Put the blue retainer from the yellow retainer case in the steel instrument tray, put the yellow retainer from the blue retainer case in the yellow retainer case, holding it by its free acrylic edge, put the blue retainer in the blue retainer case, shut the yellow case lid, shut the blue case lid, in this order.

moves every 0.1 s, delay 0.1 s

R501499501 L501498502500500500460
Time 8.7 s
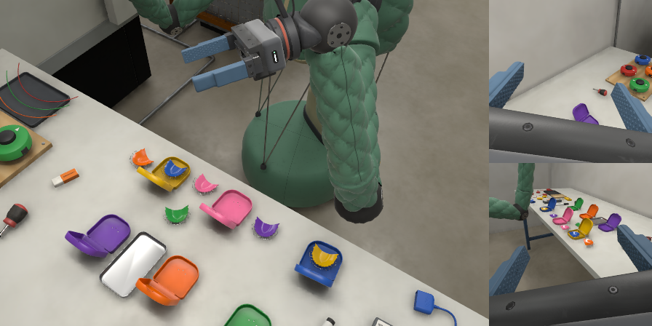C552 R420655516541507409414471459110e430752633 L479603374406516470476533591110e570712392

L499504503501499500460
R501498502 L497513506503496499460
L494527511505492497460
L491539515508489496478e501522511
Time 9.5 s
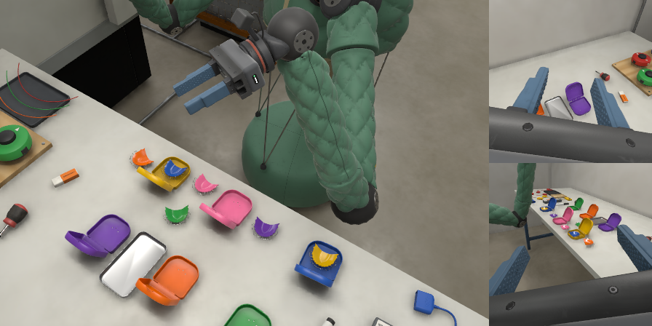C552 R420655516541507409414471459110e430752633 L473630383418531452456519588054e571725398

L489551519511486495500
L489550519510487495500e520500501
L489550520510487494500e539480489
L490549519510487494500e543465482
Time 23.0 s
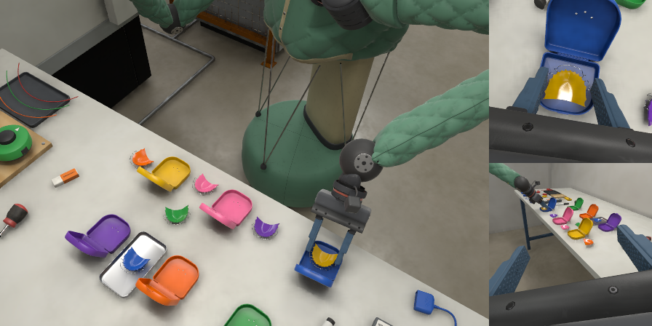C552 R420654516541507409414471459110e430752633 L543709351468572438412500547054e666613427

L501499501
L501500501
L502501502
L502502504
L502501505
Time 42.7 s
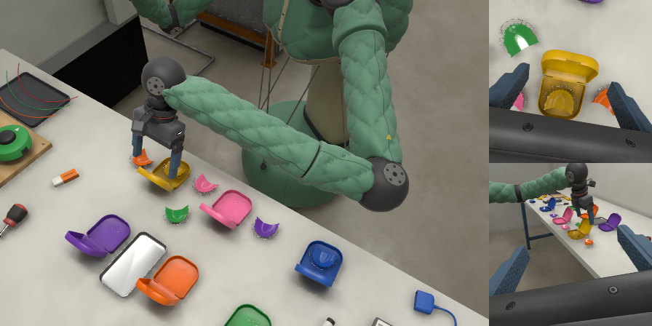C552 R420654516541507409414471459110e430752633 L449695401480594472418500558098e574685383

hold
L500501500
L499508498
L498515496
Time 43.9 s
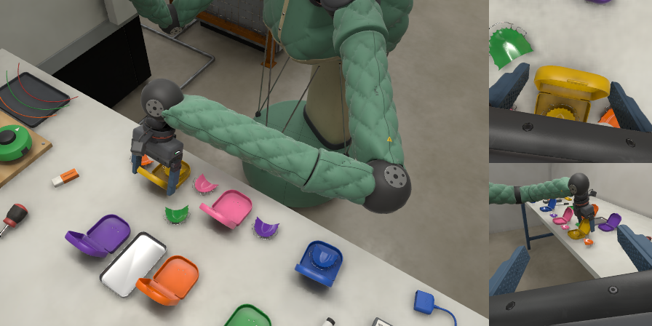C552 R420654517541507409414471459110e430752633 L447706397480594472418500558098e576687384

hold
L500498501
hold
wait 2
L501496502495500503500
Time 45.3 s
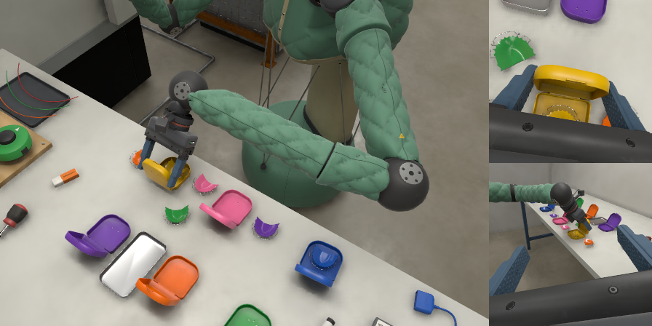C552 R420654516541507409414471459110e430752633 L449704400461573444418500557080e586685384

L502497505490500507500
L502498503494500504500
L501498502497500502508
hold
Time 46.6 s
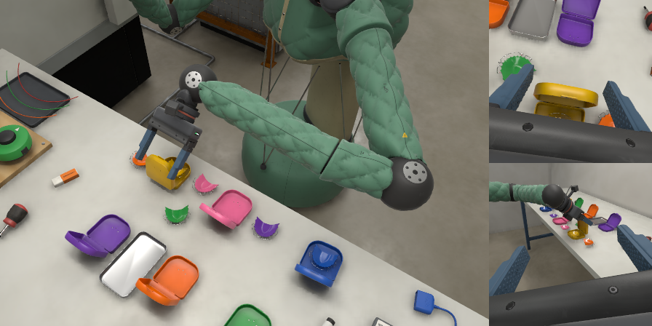C552 R420654516541507409414471459110e430752633 L449694399453558434418500557088e586684384

hold
L500496501
hold
L500498501500500500460
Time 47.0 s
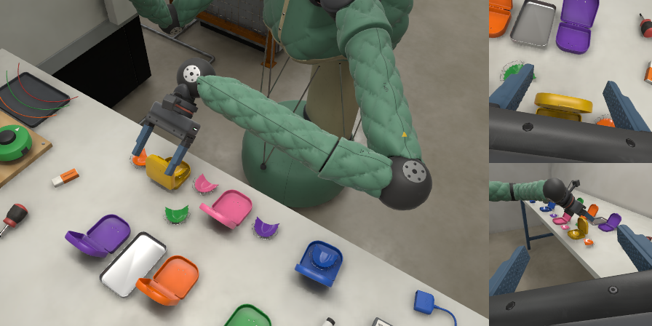C552 R420654516541507409414471459110e430752633 L448691399453558434418500557088e586684383

L501499501500500500460
L501498502500500500460
L501498502500500500460
L500498501500500500470
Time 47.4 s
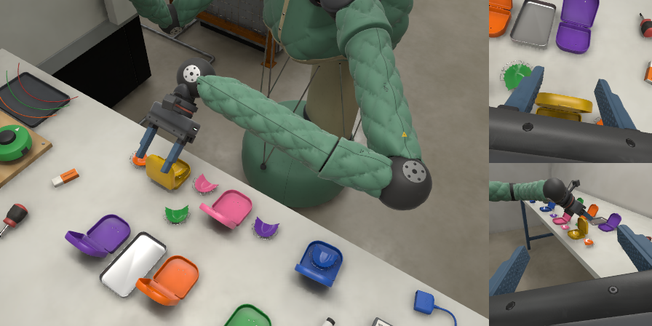C552 R420654516541507409414471459110e430752633 L448691399453559434418500558046e586684383

hold
hold
hold
L502499503
L504502505501500499500
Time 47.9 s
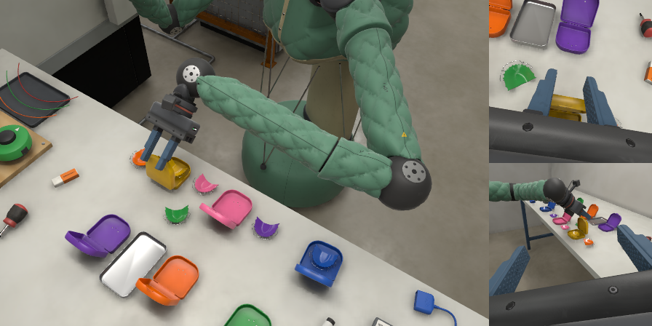C552 R420654516541507409414471459110e430752633 L448691399453559434418500558034e586684383

L506503508503500498500
L508501511505500497500
L510502515507500495500
L511505517509500494500
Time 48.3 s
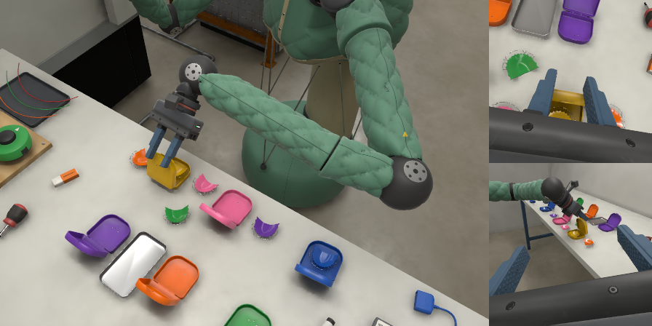C552 R420654516541507409414471459110e430752633 L451693402456564437418500558034e586684383

L512508518510500493500e495500500
L512510518511500492500
L511512516511500491500
L510515514512500492500
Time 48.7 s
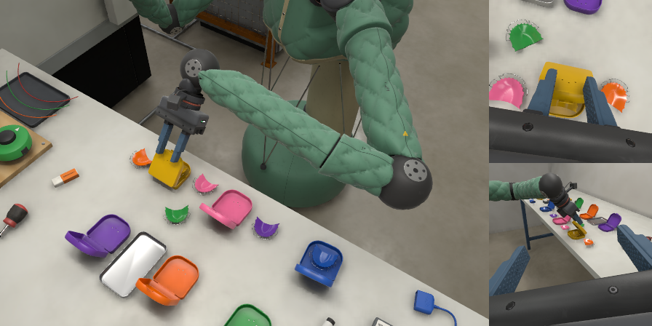C552 R420654516541507409414471459110e430752633 L456697409463577448418500558034e586683383

L508516512511500492500
L507516510510500493500
L505515508509500494500
L503511505507500495500
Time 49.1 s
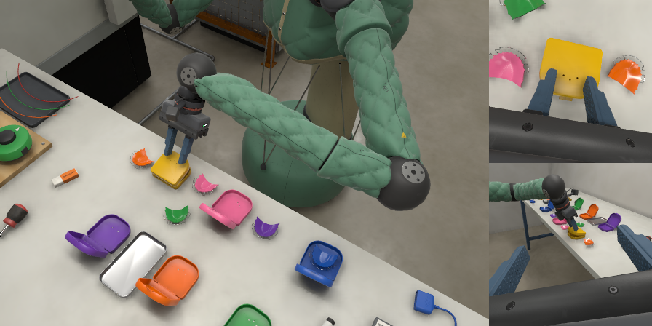C552 R420654516541507409414471459110e430752633 L459705414472588461418500558034e585684383

L502507503504500497500
L501503502
hold
hold
hold
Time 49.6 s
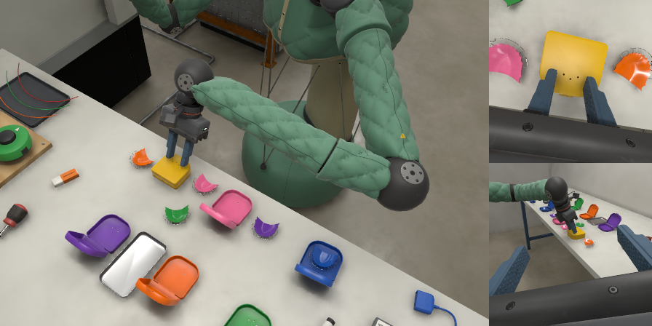C552 R420654516541507409414471459110e430752633 L459708414475590465418500558034e585685384

L500496501
L501492500
L504485498
L509478494500500500540
L520475483501499499540
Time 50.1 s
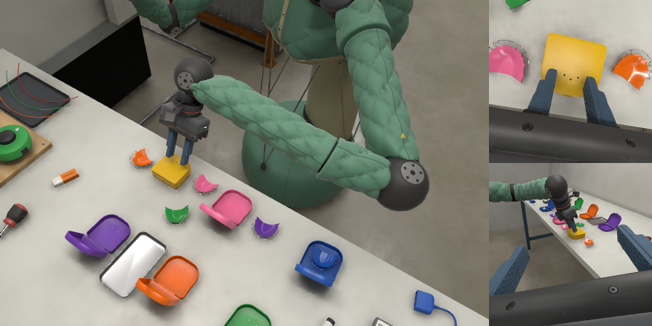C552 R420655516541507409414471459110e430752633 L460705414476591465418500558034e585684383

L533478473501498499540
L541483465501498499538
L542488464501498499500
R500499501 L542491463501498499500
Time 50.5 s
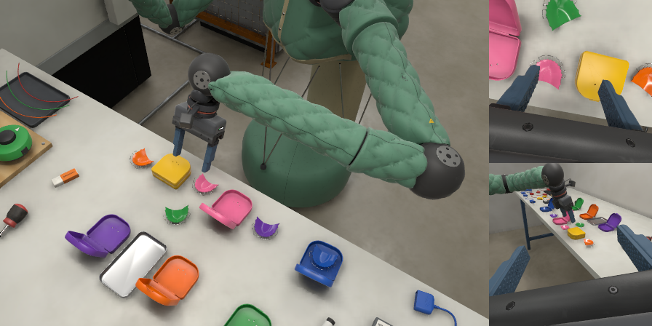C552 R421654516541507409414471459110e430752633 L472697403477591466417500556080e602671384

L542492464501498500500
L543493464501498500500
R501499502 L544492464501498499500e546450524
L543492463501499499500e538459524
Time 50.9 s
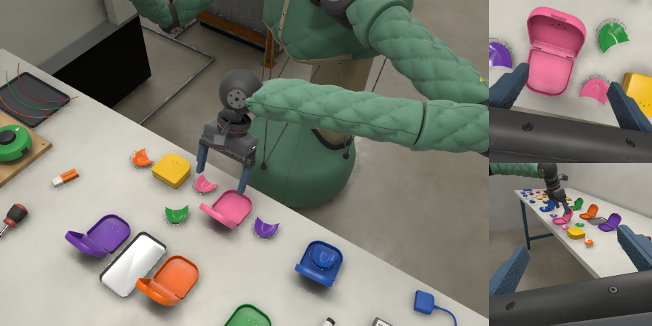C552 R420654516541507409414471459110e430752633 L492694385479592467415500553098e631640395

L543492462501498499500e534465524
L543493463501498499500e529470523
L542494464501498500500
L542493464501498500500
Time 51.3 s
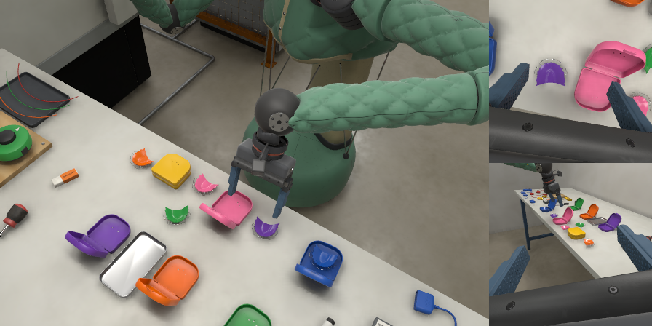C552 R421655516541507409414471459110e430752633 L510692369481593468414500551098e647625406

L542493464501498499500
L542494463501498499500
R500499501 L540497464501498499500
L534502467
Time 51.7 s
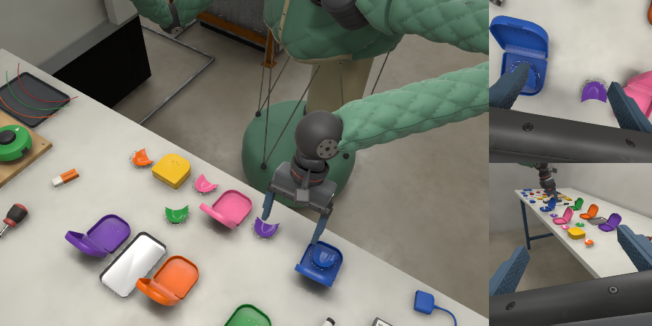C552 R420654516541507409414471459110e430752633 L526690355482594469413500549098e653618414

L526507472500499499500e503503501
L516510481
L507510489
L502506496
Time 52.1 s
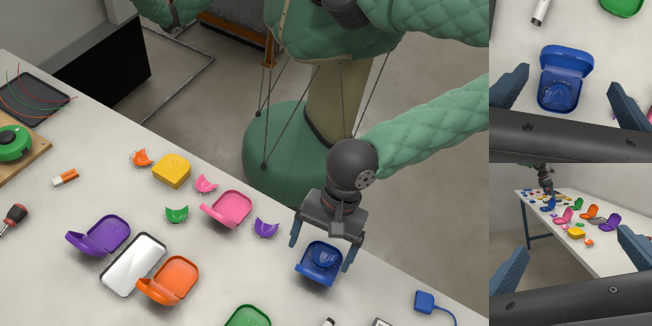C552 R420655516541507409414471459110e430752633 L537694342484594470412500548098e656617416

hold
L500498502
hold
hold
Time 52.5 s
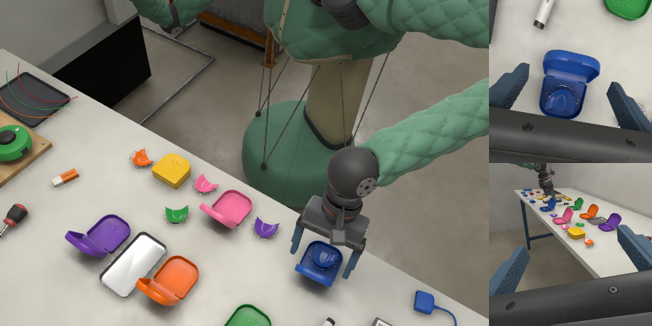C552 R420655516541507409414471459110e430752633 L537695341484594470412500547098e656617416

hold
L499505499
L498512497
L497518494
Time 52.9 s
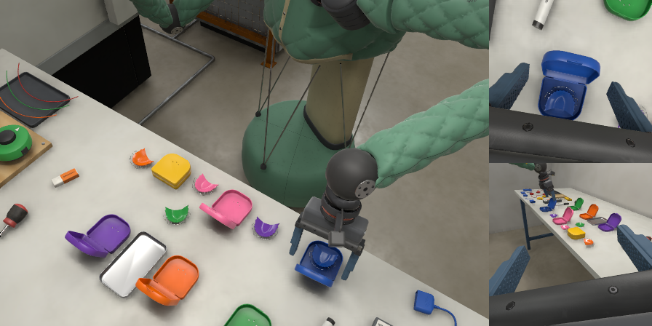C552 R420655516541507409414471459110e430752633 L537697341484594470412500547098e656618416

L497521493
L497517495
L498511497
L500504499
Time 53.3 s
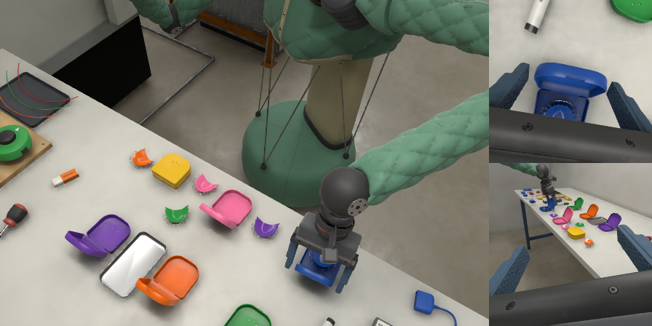C552 R420655516541507409414471459110e430752633 L535706338484594470412500547098e652621412

hold
hold
L500498501500500500480
L500498501
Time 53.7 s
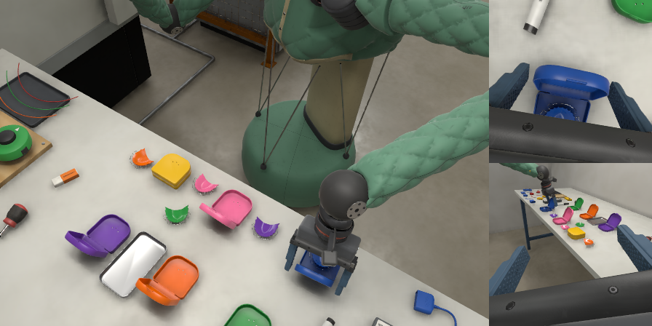C552 R420655516541507409414471459110e430752633 L535706337484594470412500547098e652621412

hold
hold
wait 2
L501496502495500503500
L502495503490500506500
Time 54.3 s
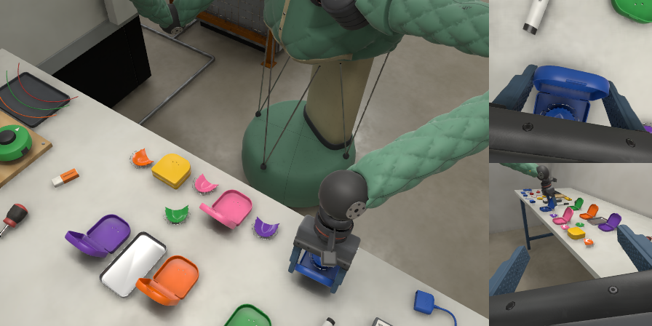C552 R420655516541507409414471459110e430752633 L535706337484594469412500547080e653620413

L503494505486500507500
L503495505484500508500
L503495505484500509500
L503495505484500509500
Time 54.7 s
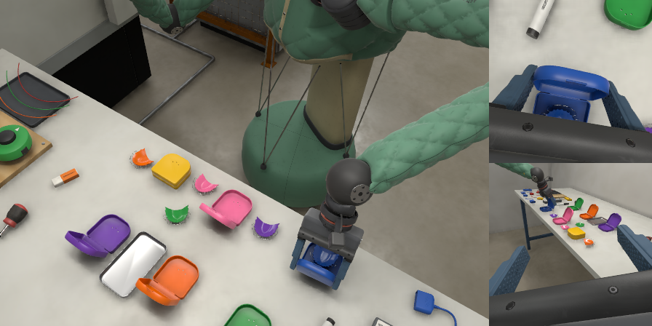C552 R420654517541507409414471459110e430752633 L536705339476585453412501547080e657617417

L503495506484500509500
L503496506484500509500
L502496505486500508500
L501497505489500506500
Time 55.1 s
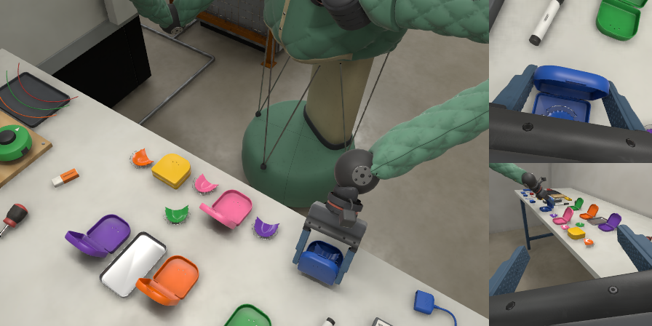C552 R420655516541507409414471459110e430752633 L537704340466568435412500547080e664619423

L501497503493500503500
L501498502497500501508
hold
hold
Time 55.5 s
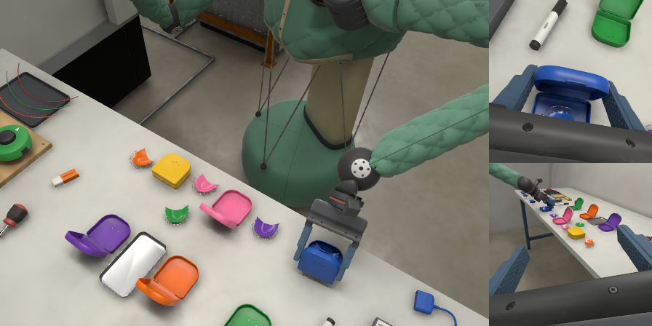C552 R420655516541507409414471459110e430752633 L537703341462559429412500547083e668624424

hold
L500497501
L500491500
L499484498
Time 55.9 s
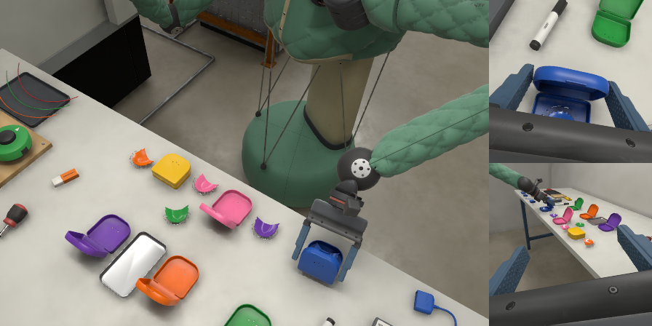C552 R420655516541507409414471459110e430752633 L537703341462559429412500547088e668624424

L498477497
L498472496
L499476497
L499483498
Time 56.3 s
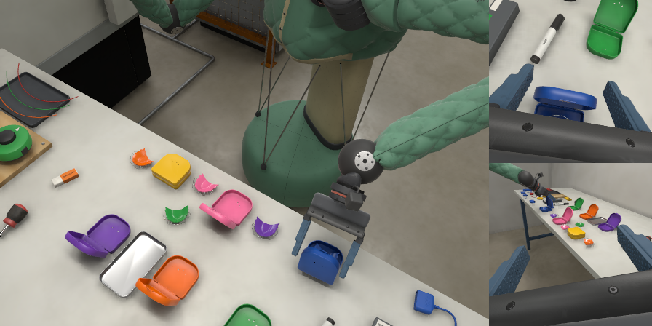C552 R420655516541507409414471459110e430752633 L536694339462559429412500547088e668621425

hold
L500496501
hold
L501498502500500500460
L501498501500500500460
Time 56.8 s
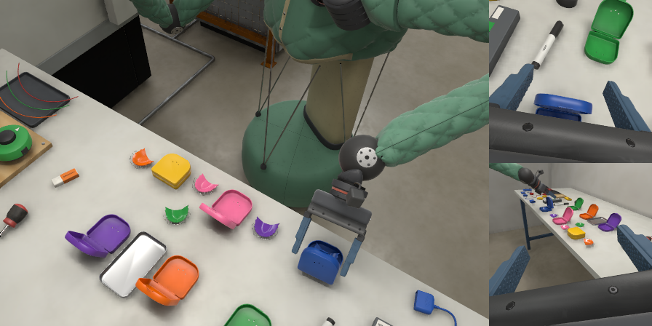C552 R420655516541507409414471459110e430752633 L536691339462559429412500547088e668620426

L500498501500500500460
L500498501500500500460
L500498501500500500476
L501498501
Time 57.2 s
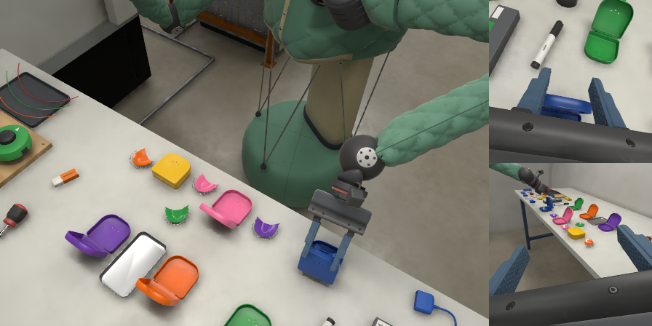C552 R420655516541507409414471459110e430752633 L536691339462559429412500547048e668620426

hold
hold
L501499503
L502501506501500500500
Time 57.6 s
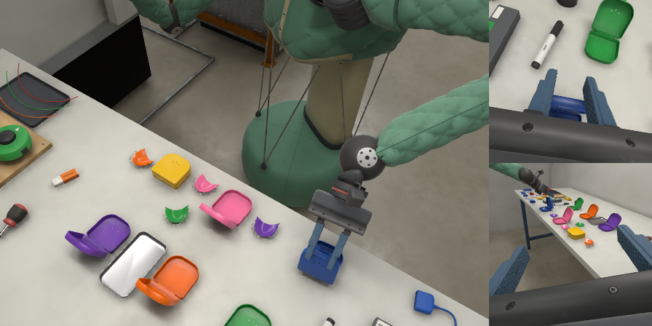C552 R420655516541507409414471459110e430752633 L536691339462559429412500547034e668620426

L505502509503500499500
L507502512505500497500
L508503516507500496500
L509505519509500495500
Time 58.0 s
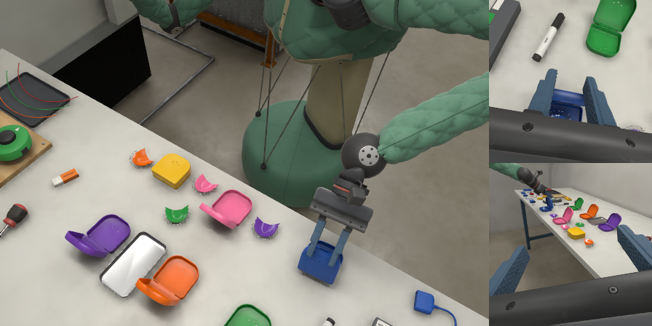C552 R420655516541507409414471459110e430752633 L538693342463563431412500547034e668617427

L511508519511500494500
L510510519512501494500
L509513518513500493500
L508514515513500493500
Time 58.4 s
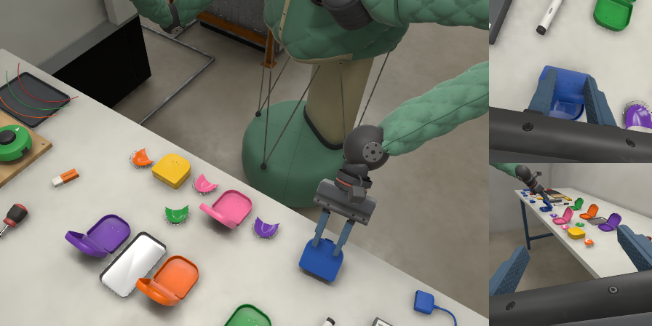C552 R420655516541507409414471459110e430752633 L542697350469577443412500548034e666608430

L507516512512500493500
L506516509511500494500
L504514508510500495500
L503511506507500497500
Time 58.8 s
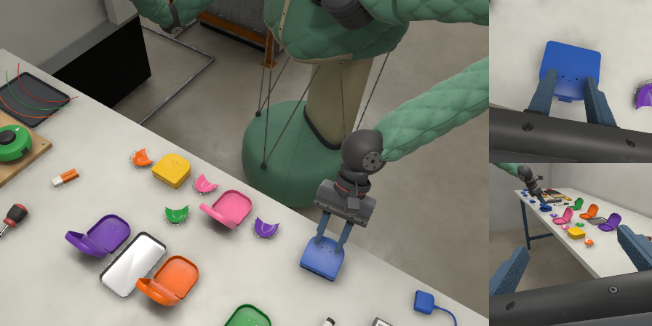C552 R420655516541507409414471459110e430752633 L544704354477587456412500547034e662605428

L502507504504500498500
L501502502
hold
hold
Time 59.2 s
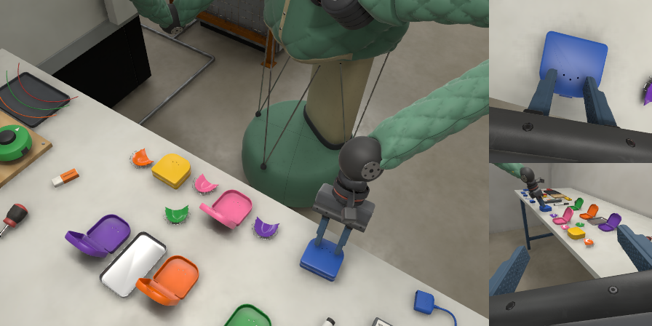C552 R420655516541507409414471459110e430752633 L545708356480590463412500547034e661605426

L500489501
L501477502500500500540
L501460505500500500540
L502449510500500500540
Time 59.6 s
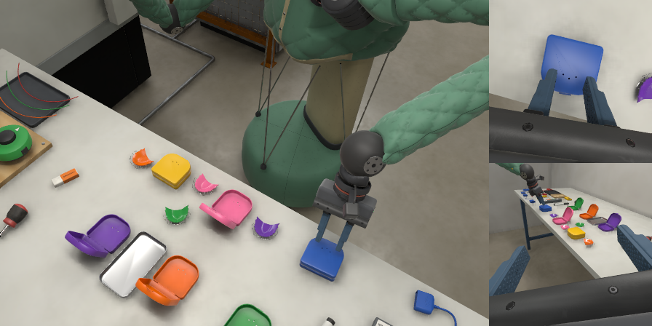C552 R420655516541507409414471459110e430752633 L545702356480591463412500547044e661604428

L504447520500500500540
L506452530500500500536
L507461539
L508469545
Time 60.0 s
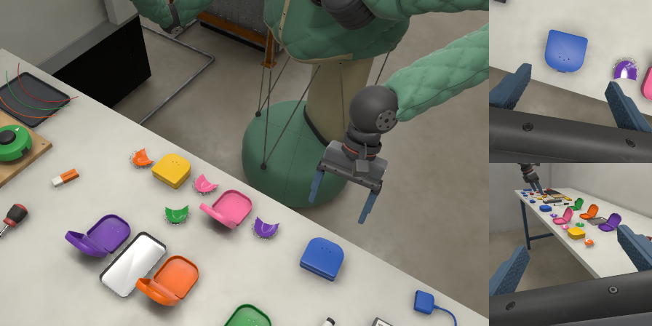C552 R420655517541507409414471459110e430752633 L547681366480591463412500547104e667598438

L508476547
L508481544e513495524
L506487534e514509512
L504492521e512521500
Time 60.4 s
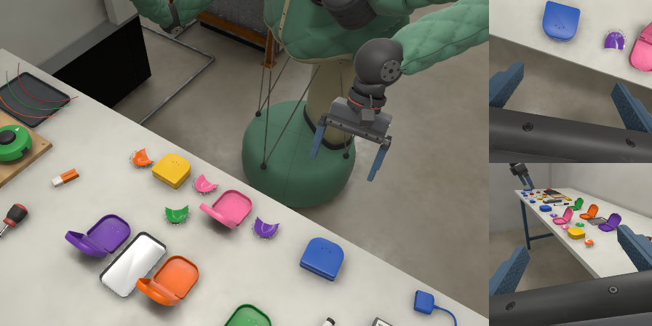C552 R420654517541507409414471459110e430752633 L550671385480590462412500547110e676594453

L502496510e506517494
Le500508494
hold
L500498502
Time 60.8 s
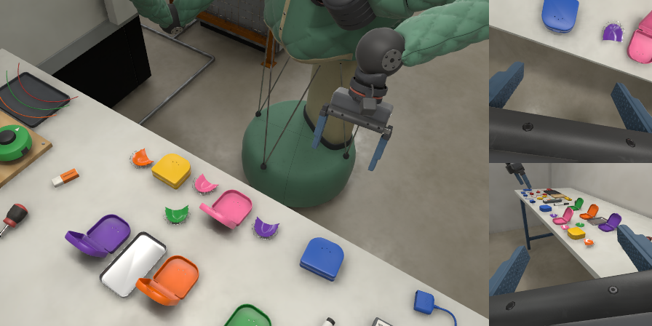C552 R420655516541507409414471459110e430752633 L551671388480591463412500547110e678599453

hold
hold
hold
hold
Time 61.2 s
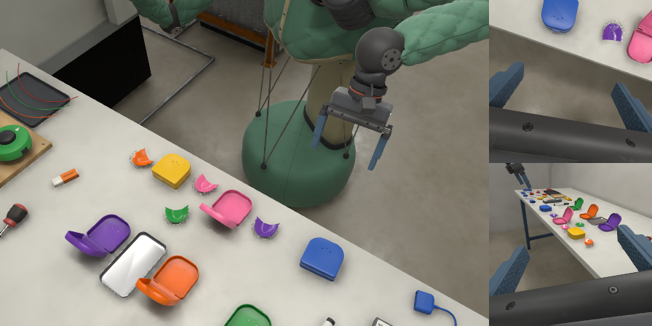C552 R420655516541507409414471459110e430752633 L551670388480591463412500547110e678599453

hold
hold
hold
hold
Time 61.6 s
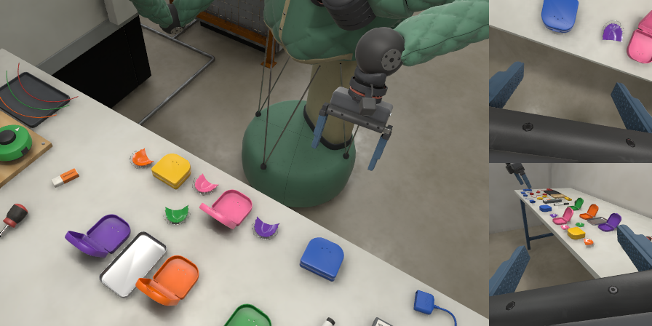C552 R420655516541507409414471459110e430752633 L551671388480591463412500547110e678599453

hold
hold
hold
hold
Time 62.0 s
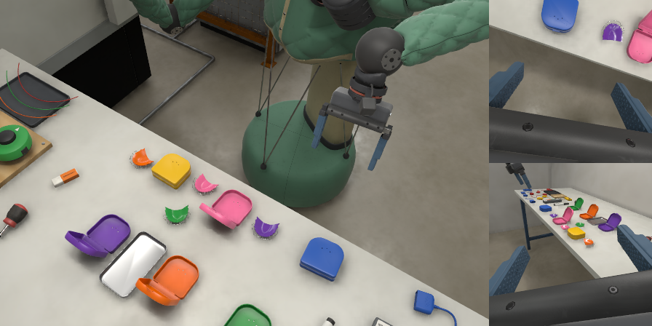C552 R420655516541507409414471459110e430752633 L551671388480591463412500547110e678599453

done
